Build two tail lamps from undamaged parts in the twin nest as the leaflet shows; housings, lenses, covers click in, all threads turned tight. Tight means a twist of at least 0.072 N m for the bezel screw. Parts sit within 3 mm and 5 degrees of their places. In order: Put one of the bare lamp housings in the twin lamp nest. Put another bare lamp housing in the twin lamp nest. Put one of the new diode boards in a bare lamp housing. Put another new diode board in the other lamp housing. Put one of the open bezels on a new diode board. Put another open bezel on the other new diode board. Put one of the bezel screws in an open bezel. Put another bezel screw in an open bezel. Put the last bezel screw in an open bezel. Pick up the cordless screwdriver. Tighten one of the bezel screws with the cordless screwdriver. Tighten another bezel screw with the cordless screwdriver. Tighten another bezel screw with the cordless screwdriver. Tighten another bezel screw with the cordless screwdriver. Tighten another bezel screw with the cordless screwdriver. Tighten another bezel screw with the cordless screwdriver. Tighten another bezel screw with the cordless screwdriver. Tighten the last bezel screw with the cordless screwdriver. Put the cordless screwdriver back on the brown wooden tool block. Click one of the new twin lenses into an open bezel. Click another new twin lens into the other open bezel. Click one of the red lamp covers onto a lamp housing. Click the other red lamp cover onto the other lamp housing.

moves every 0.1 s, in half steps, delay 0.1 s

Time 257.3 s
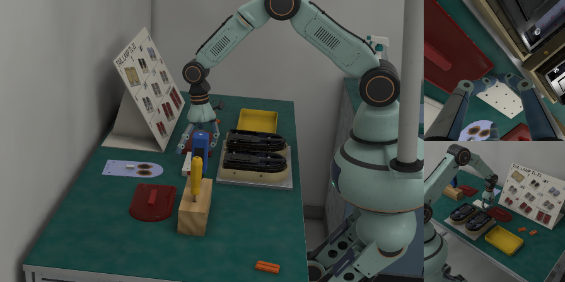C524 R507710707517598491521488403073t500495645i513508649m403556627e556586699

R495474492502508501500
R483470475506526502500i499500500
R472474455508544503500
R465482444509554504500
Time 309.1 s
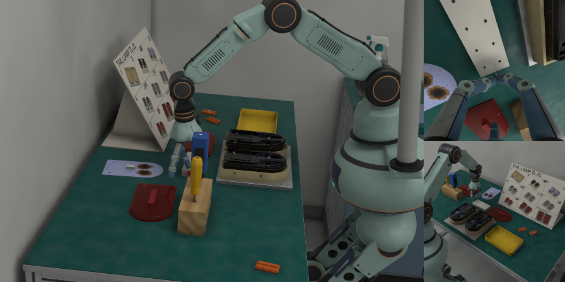C524 R495709669514599499555491417070t500495645i511506647m403556627e552590678

hold
hold
hold
R500510493
R499520487
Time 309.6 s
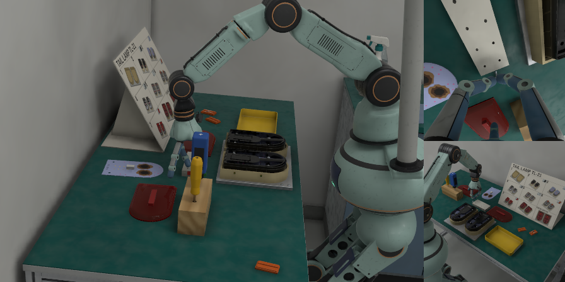C524 R495709668514599499555491417070t500495645i511506647m403556627e552591678

R499522487
R499520490
R500512493
hold
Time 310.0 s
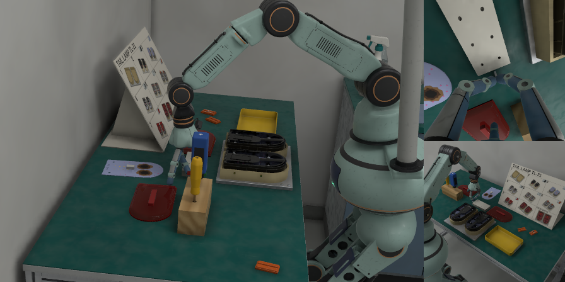C524 R494713666515599499555491417070t500495645i511506647m403556627e550594676

R498500499
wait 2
Ri506503500
hold
Ri505503500
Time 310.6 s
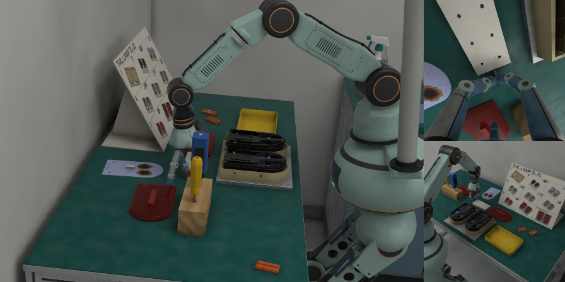C524 R494713666514599499555491417072t500495645i514508647m403556627e550594676

hold
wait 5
Ri495498500
hold
Ri496498500
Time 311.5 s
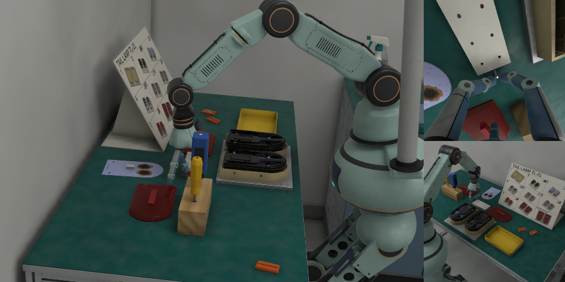C524 R494713666514599499555491417073t500495645i515509647m403556627e550594676

hold
hold
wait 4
R502506501
R502514501499500497500
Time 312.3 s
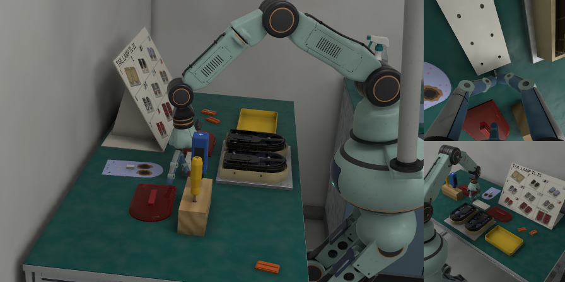C524 R494714666514599499555491417071t500496645i512507647m403556627e550594676

R502516501
R502516501
R503512499
R501508498
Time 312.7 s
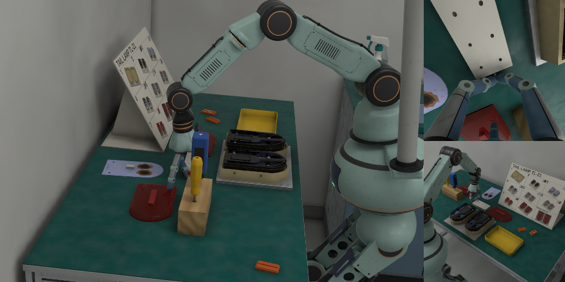C524 R495717666516599499555490417071t500496645i512507647m403556627e549596676

R499504494
R497502493m499501499
R498502492m498502498
R498502492m498502498
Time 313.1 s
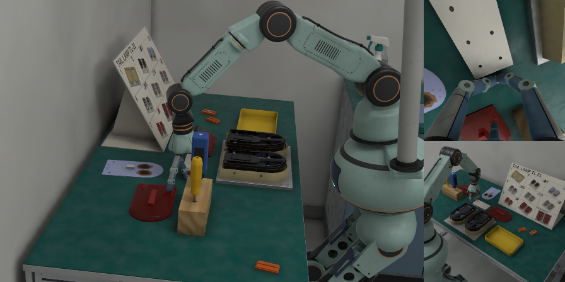C524 R494717665516599498555490417072t500496645i512507647m402557626e549597676

R499500490
R499500490m501499501
R497500491
R497500491m501499501
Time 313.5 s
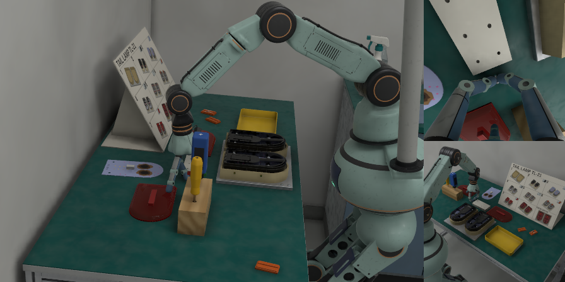C524 R494717663516599499555490417072t500496645i512507647m402557626e548597674

R497500493
R499498494
R500494500
R501488503
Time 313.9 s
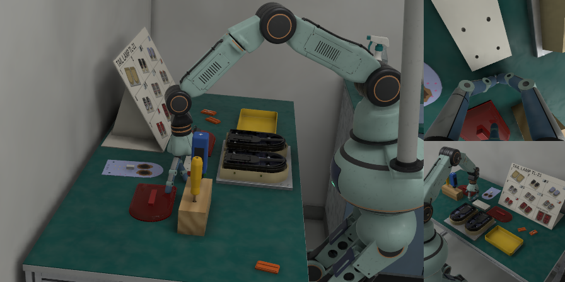C524 R494717662516599499555490417072t500496645i512507647m402557626e549597674

R501480503
R500474500
R499474497
R499480497
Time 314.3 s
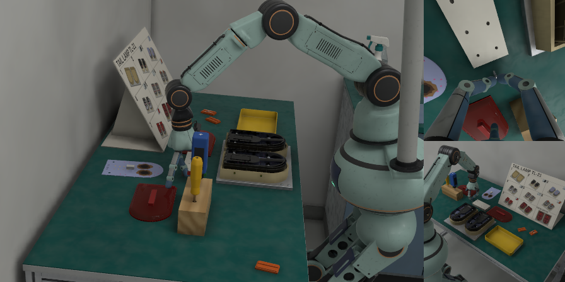C524 R494712662516599499555490417072t500496645i512507647m402557626e550594674

R500488500
R500494500
hold
hold
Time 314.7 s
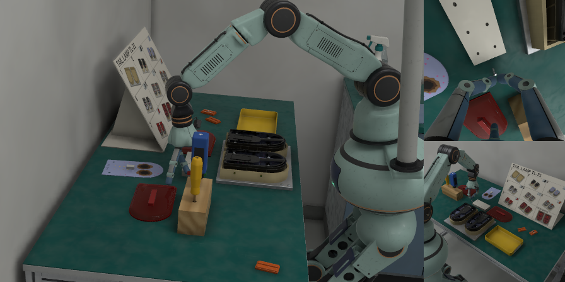C524 R494710662516599499555490417072t500496645i512507647m402557626e551593674

hold
R500494500
R500490500
R500490500
R500492500
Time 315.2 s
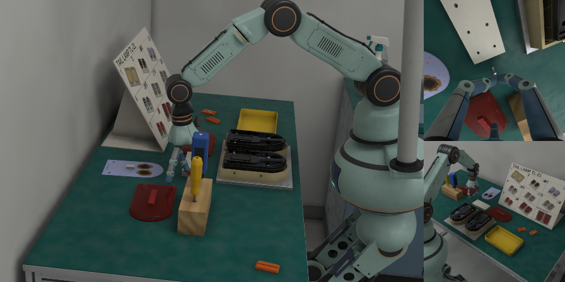C524 R494708662516599499555490417072t500496645i512507647m402557626e551592674

hold
R500498500
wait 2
Rt500499500
Rt500489504i508505503m504498504
Rt500464509i527516506m512493511
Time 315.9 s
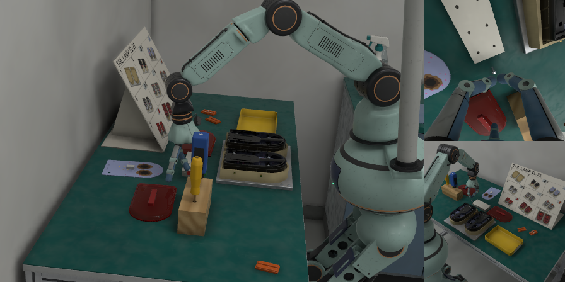C524 R494708662516599499555490417072t500495645i512507647m402557626e551592674

Rt500444507i547527504m521488517
Rt500437498i551529497m523487516
Rt500454493m517490511
hold
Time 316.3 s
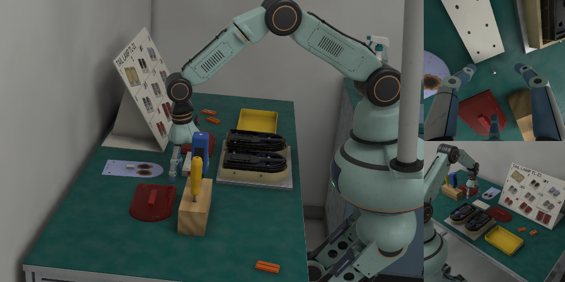C524 R494708662516599499555490417133t500434652i559534651m423545643e551592674

Rt500490497
Rt500497499
hold
Rt500506500i496497500m506497500
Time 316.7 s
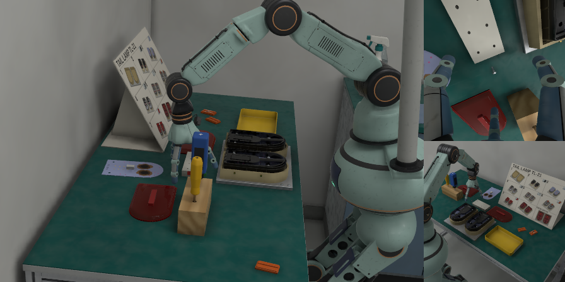C524 R494708662516599499555490417142t500417647i570541647m429541646e551592674

Rt500513500i490494500m511494500
Rm510494500
Rt500510499i491495499m509494499
Rt500506500i491495500m510494500
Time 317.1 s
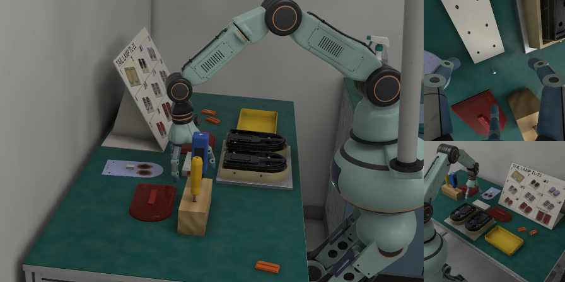C524 R494708662516599499555490417125t500429647i561535647m439535647e551592674

Rt500505500i491495500m510494500
Rt500505500i490494500m511494500
Rt500507500i491495500m510494500
Rt500508500i491495500m510494500
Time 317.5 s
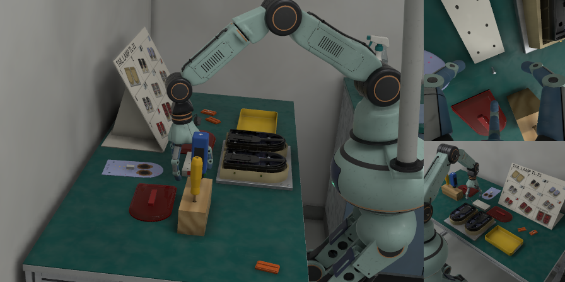C524 R494708662516599499555490417102t500437647i550529647m451528647e551592674

Rt500508500i490494500m511494499
Rt500508500i490494497m510494495
Rt500509500i490494493m510494491
Rt500509500i490494489m511494487
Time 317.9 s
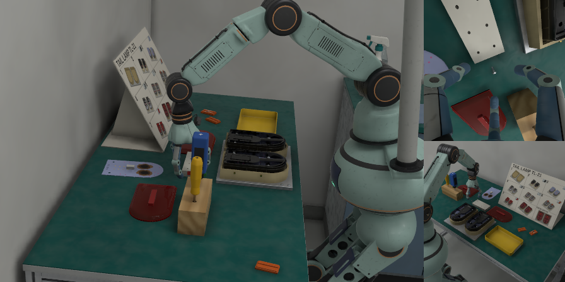C524 R494708662516599499555490417077t500446647i538522646m464521644e551592674

Rt500510498i489494488m510494490
Rt500512492i490495492m510495494
Rt500512489i490495496m509495498
Rt500512488i492495499m505497500
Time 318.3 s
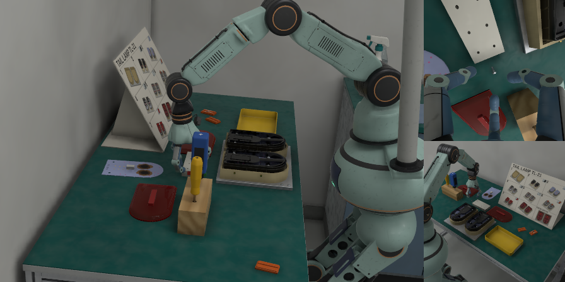C524 R494708662516599499555490417049t500460642i526515633m476514633e551592674

Rt500510492i495497499m504497500
Rt500508496i496497500m503498500
Rt500506499
Rt500505500m502499500
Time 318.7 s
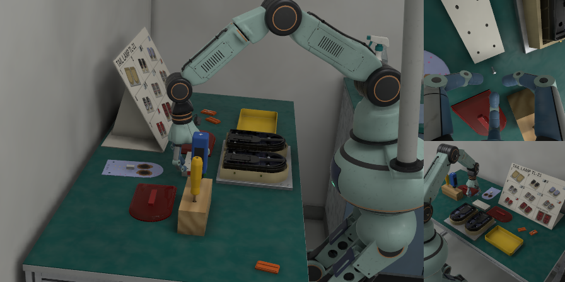C524 R494708662516599499555490417032t500472632i519511633m481511632e551592674

Rt500505500
Rt500502500i499500499
Rt500505498i494497496m506497497
Rt500503500i499500500m501500500
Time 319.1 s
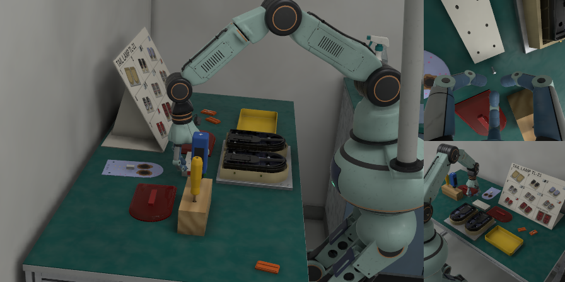C524 R494708662516599499555490417026t500477632i517510632m483510632e551592674

R502502501499494502500t500504498i494497497m506497497
R503504499499488504500t500500501i503501502m497501501
R504504498500484507500
R505506496499480509500m496502502
